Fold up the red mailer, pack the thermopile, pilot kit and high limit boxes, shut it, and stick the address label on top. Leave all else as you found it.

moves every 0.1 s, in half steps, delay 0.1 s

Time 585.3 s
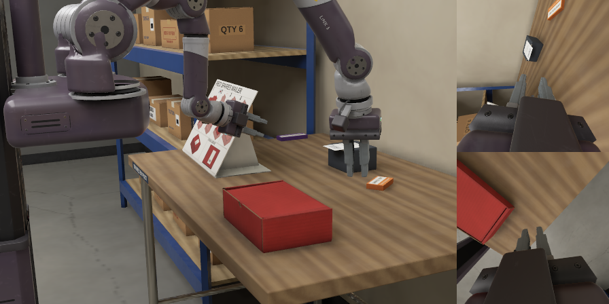C513 R563581535509598515595496469017e513472515 L524580672574538556473592473028e474491633

R499498499500500500500 L519494559505470506500
L513494535503482503500
R499498499 L507494513503490500500
hold
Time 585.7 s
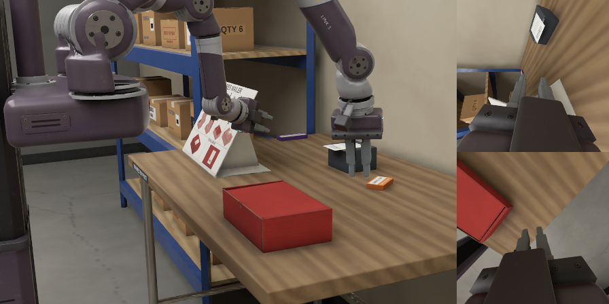C513 R564581535509598515595496469017e514472515 L527580684562538569475593471028e476492632

hold
hold
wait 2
R499498501 L499498501
hold
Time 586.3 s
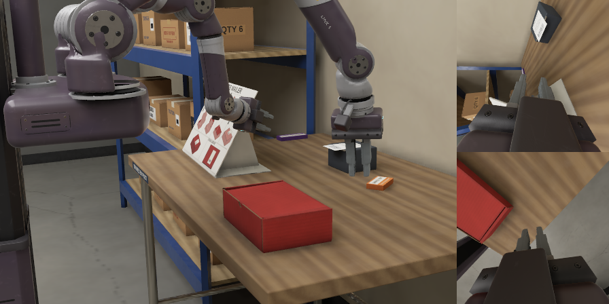C513 R564581535509598515595496469017e514472516 L527580684560537571476593472028e477492631

L499498501
hold
hold
hold
B506505495
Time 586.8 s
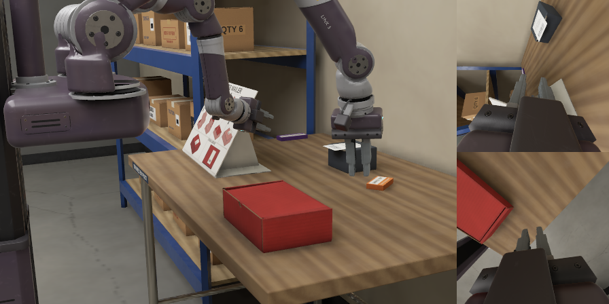C513 R564581536509598515595496469017e514472516 L527580684560537571476593472028e477493631

B517514488
B529524480
B538531473
B544535469
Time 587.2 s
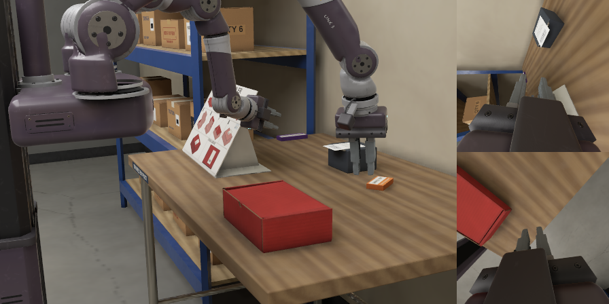C513 R567581537510598515594496466017e517473520 L536579686563537569475593473028e484493637

B545536469
B541533471
B533526476
R492496491 B523518484
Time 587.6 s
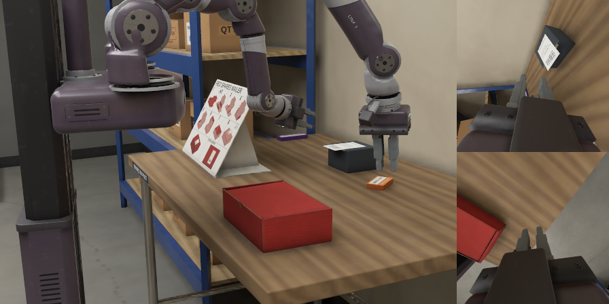C513 R582581546511599513590496457017e530472532 L566581698569538562472593475028e510492652

B512509492
hold
hold
hold
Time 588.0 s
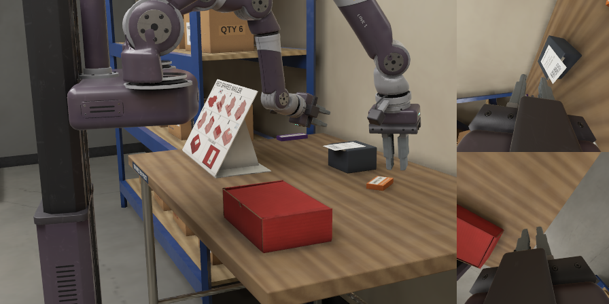C513 R585581546511598513589496455017e532472533 L572580698570537560472593476028e514492654

hold
hold
hold
hold
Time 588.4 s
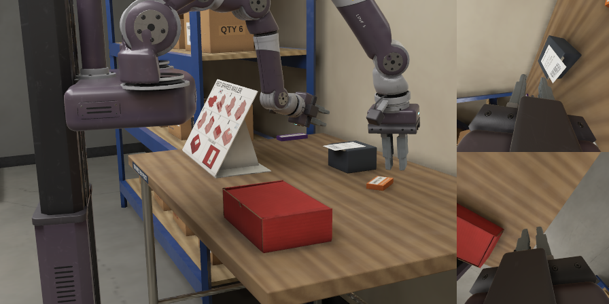C513 R585581546511598513589496455017e533473534 L572580698570537560472593476028e514493654

hold
L497516500504500496500
L497538503506500492500
L497564506510498488500
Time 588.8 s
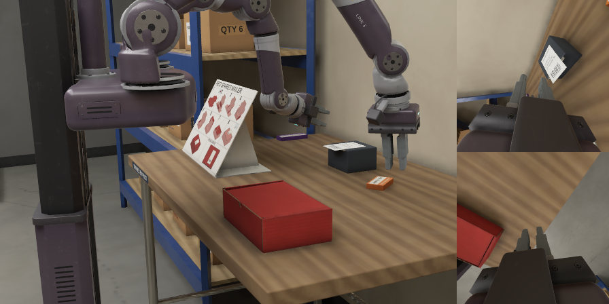C513 R585581546512598513589496455017e532472534 L572581698571536561473593477028e514495654

L498580507513498485500
L501582510515500484500
L505572512513500485500
L516550515507500490500
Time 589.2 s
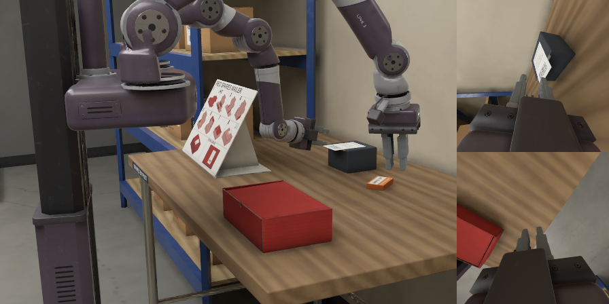C513 R585581546511598513589496455017e532472534 L573597701573523564482597485028e514517654

L529524520503500494500
L532508520
L526502517
L514498509
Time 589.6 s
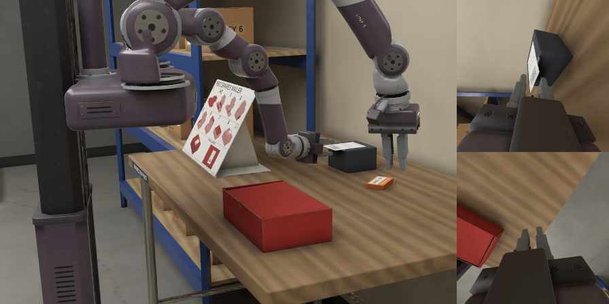C513 R585581546511598513589496455017e532472534 L579604705574517565488599489028e511532654

hold
hold
L499498499500500500472
hold
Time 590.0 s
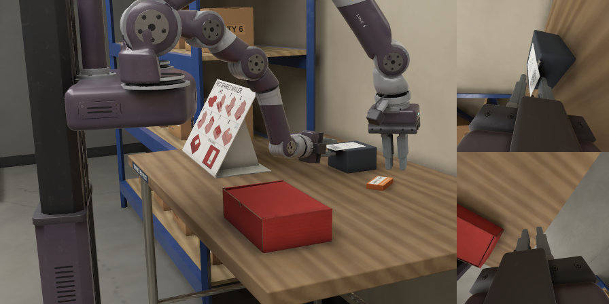C513 R585581546511598513589496455017e532472534 L580604706574517565487599488020e511533654

hold
L499500499
hold
hold
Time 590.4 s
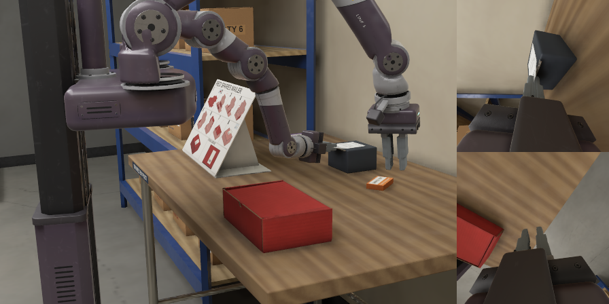C513 R585581546511598513589496455017e532472534 L580604706574516565487599490000e511533654

hold
hold
L492494494
L485484489
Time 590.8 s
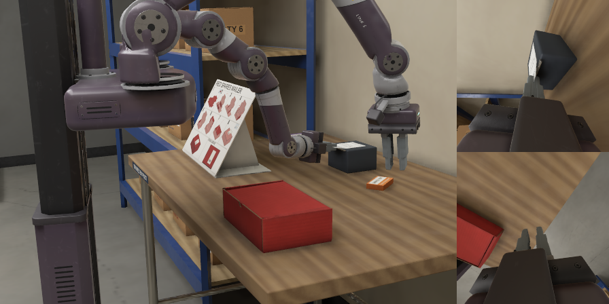C513 R585581546511598513589496455017e532473534 L580604706574516565488599489000e511533654

L481470485
L477460481
L474452478
L474446475
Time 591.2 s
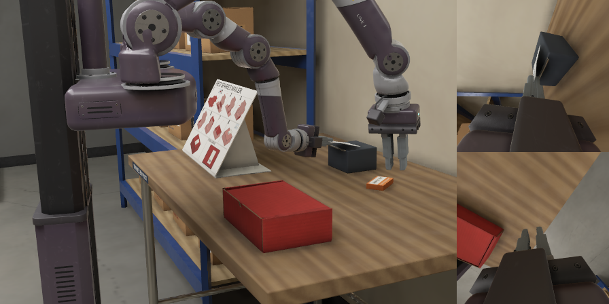C513 R585581546511598513589496455017e532472534 L575596702574517565487598488000e513521654

L476446473
L477446472
L478454476
L482462481
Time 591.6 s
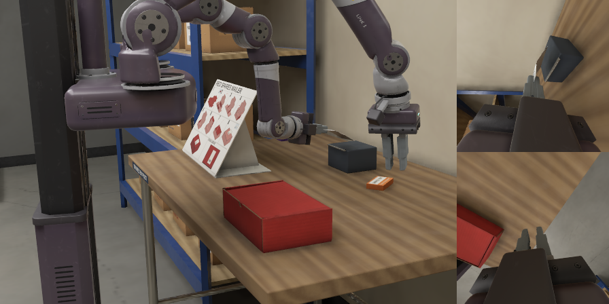C513 R585581546511598513589496455017e532472534 L571587697574518565487598488000e514511653

L491478490
hold
L499496501
hold
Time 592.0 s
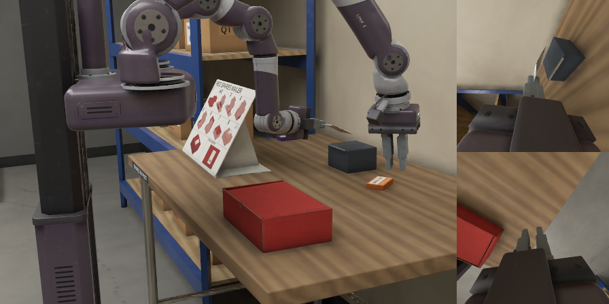C513 R585581546511598513589496455017e532472534 L569583695574517565487598488000e515506651

hold
B494497503
B485490509
B474483516
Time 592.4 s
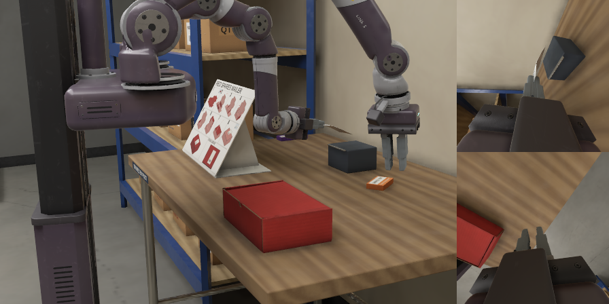C513 R584582546511599513589496455017e532472533 L568584695573518565487598488000e513506651

B464477521
B456472526
B451468529
B448466531
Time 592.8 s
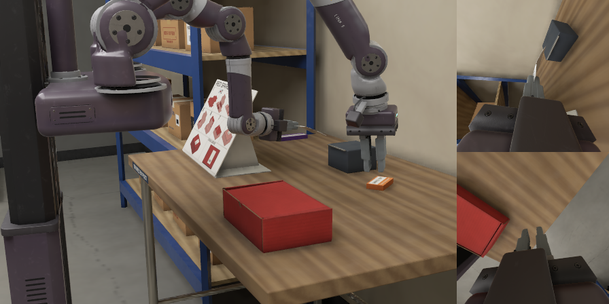C513 R568581541510598514593496463017e517472524 L540583689568517571489599487000e490506640

B447465532
B448466532
B451468529
B457472525
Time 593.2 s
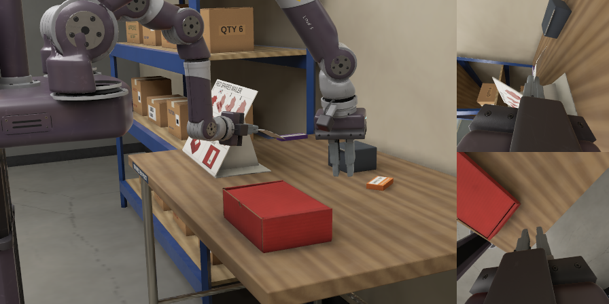C513 R552581535509598515596496471017e503473513 L510583679561517577490599486000e464506626

B465478521
B475484515
B486491509
hold
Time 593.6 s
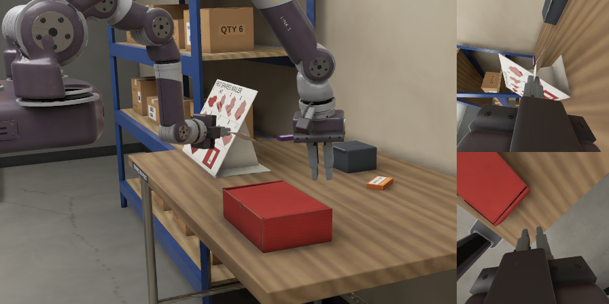C513 R543581530508598516597496476017e496473508 L495583672558517580490599486000e453506619

hold
hold
hold
hold
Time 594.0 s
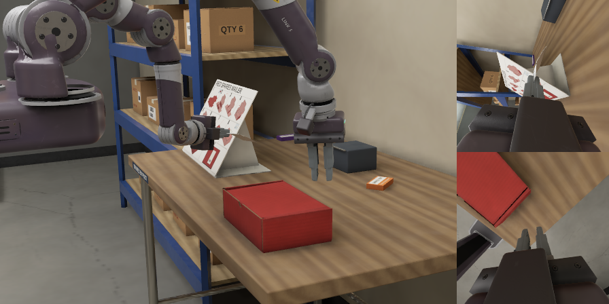C513 R544581531508598515597496476017e495473507 L495584673557517580490598486000e451506618

hold
hold
hold
R498500504500502500500 L504498478500502500500
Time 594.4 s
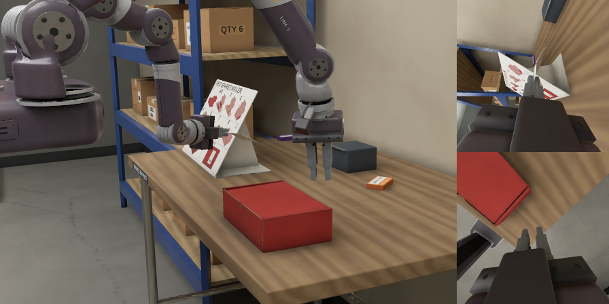C513 R544581531508598516597496476017e495472507 L495583673557517580490599486000e451506618

R497500508500506500500 L506496451500504500500
L509496424500506500500
L514498406500506500500
L517496397501508499500
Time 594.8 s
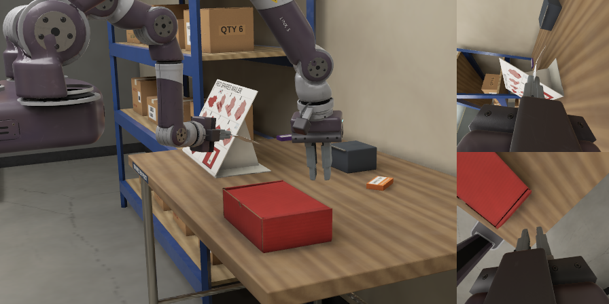C513 R543581532508598515596496473017e495473508 L496583661560518578490598486000e454505613

L519496396501508499500
L517498397500508500500
L517498397501508501500
L516498396501508499500
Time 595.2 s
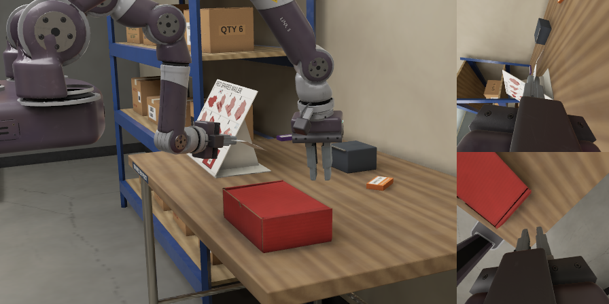C513 R544581532508598515596496473017e495473508 L501583636565518574488598487000e462505592

L517496395501508499500
L517498397500508500500
L517498397500508500500
L517498397500508500500
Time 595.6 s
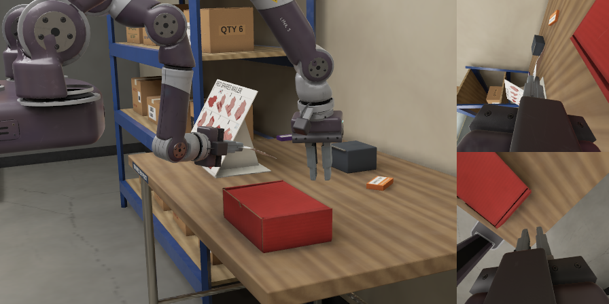C513 R544581532508598515596496473017e495473508 L505583617569517571488598487000e465505577

L517498397500508500500
L517498397500508500500
L517498400500508500500
L515496404500508500500
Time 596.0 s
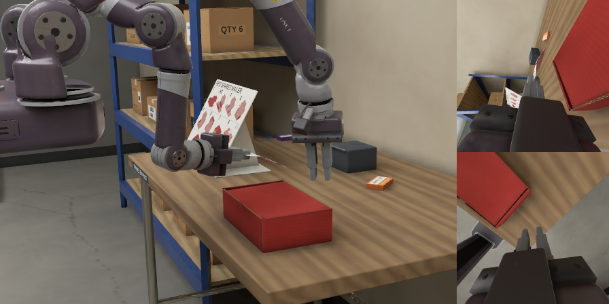C513 R544581532508598515596496473017e495473508 L509582594572517567487599488000e464505557

L514498411500508500500
L512498430500506500500
L506498454500504500500
L504498478
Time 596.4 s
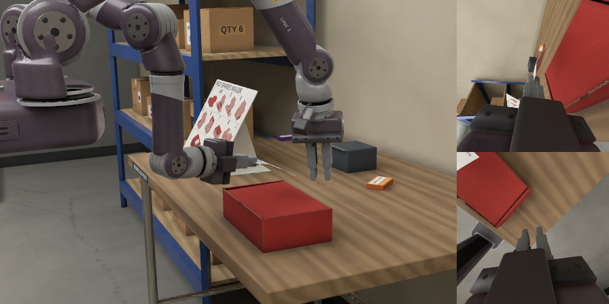C513 R544581532508598515596496473017e495473508 L512582577575517564487599489000e461505543

hold
hold
L496498501500502500500
L497498500
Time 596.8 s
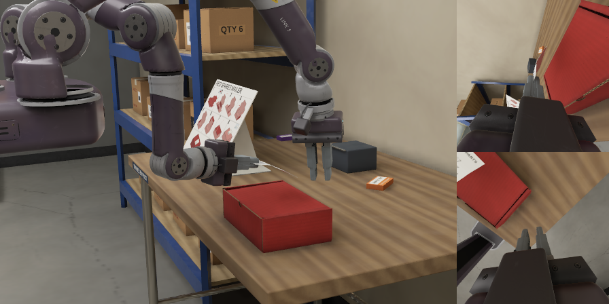C513 R544581532508598515596496473017e495473508 L513582575576517563487598489000e460505541

hold
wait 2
L497498503
R497496503 L496498504
hold
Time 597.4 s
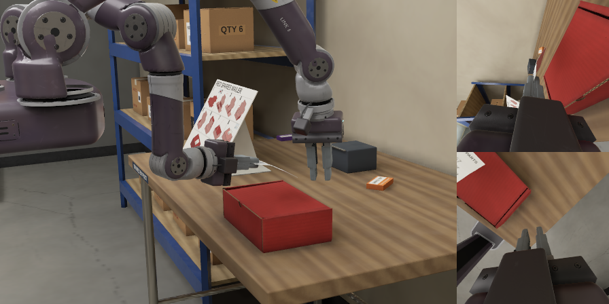C513 R544581532508598515596496473017e495473508 L513582575576517562487598489000e460505541

R496498501
hold
hold
R492500527500492500500 L503524500
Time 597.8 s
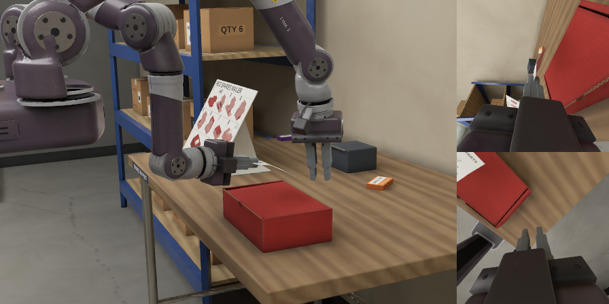C513 R543581532508598515596496473017e495473508 L513582575576517562487599489000e460505541

R482504554500482500500 L508552500
R475508582500472500500 L507566502501500499500
R470510601500466500500 L503566500
R467510609501464499500 L497554500502502496500
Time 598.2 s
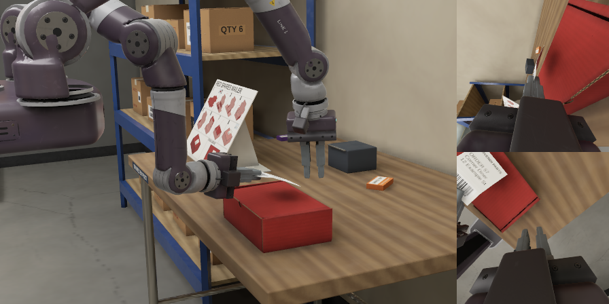C513 R541583542506598516599496485017e494475514 L514591575576516563487599490000e460515542

R466510610501464499500 L496538498502502496500
R466510610500462500500 L496520498
R467512609501464501500 L497506500
R469522599503466500500 L497500500500500500500
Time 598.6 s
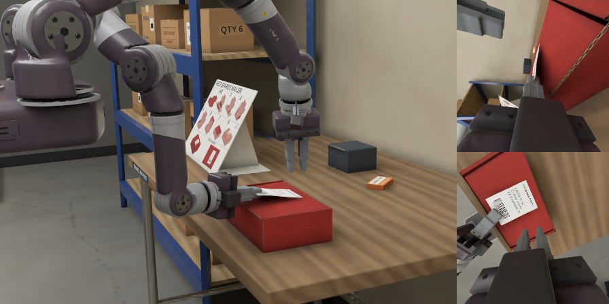C513 R534585565502599517599496513017e490482527 L514600575576514563489599491000e459525542

R474534584503472500500
R482548554503482500500
R490558525501492499500
R495558507
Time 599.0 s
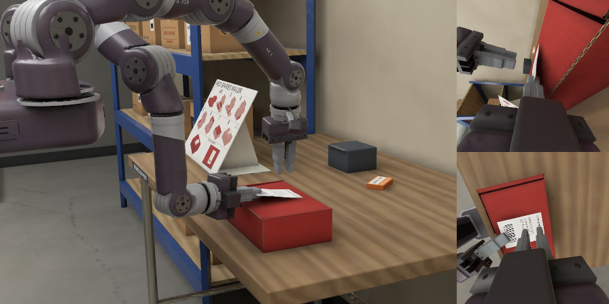C513 R529593583498599517595497532017e488495536 L514601575576514563489599491000e459525542

R497552500
R500536500
R500522500
R499512499
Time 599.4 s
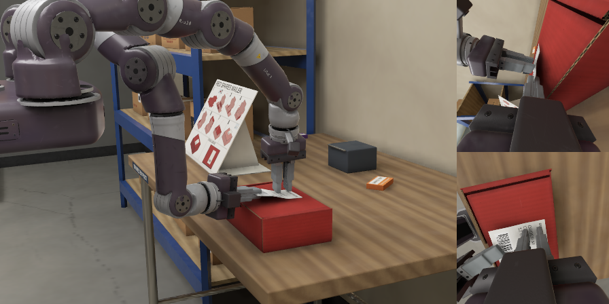C513 R529604584498599517594496533017e488506537 L514601575576514563489599491000e458525542

R497512497
R499512499
hold
hold
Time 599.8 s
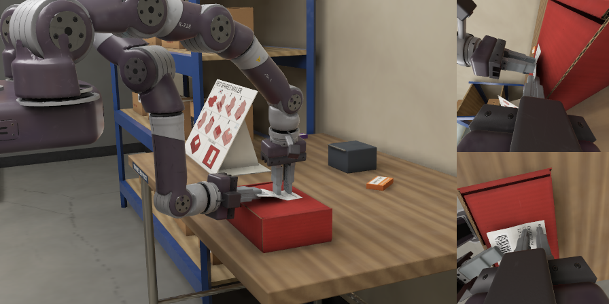C513 R529604584498598517594496533017e488507537 L514601575577514563488599491000e459525542

R499508499 L499496501499500499512
L497496500
R499506499 L492496497
L485496495501500499500
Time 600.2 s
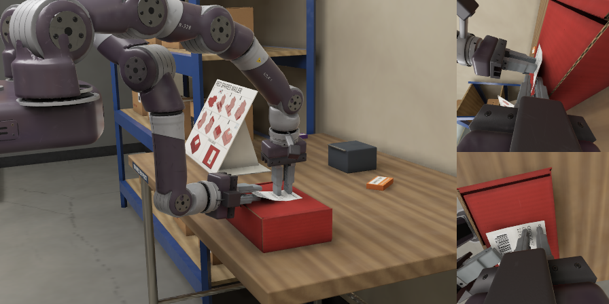C513 R529605584498599517594496533017e488507537 L514600575577515563489599491012e459525542

L475494493
L468490494500502500511
L468482521499508501500
R499504499 L471476554500516503516
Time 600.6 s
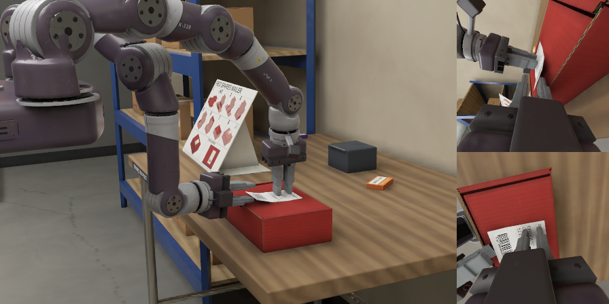C513 R529605584498598517594496533017e488507537 L509599573577514562489599491023e457524540

R496496498 L471468578498524504500
R490490495 L466466588497528506514
R472484490 L464464588497530506500
R451484482 L465466581497528503507
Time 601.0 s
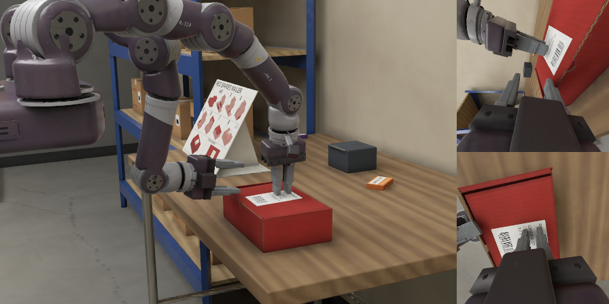C513 R528604583498598517594496533017e488502537 L502593590587519546483598492053e462514565

R439494478 L469472564496522501500
R443508479 L478480544499516501500
R464514484 L489486524
R485514492 L498494507
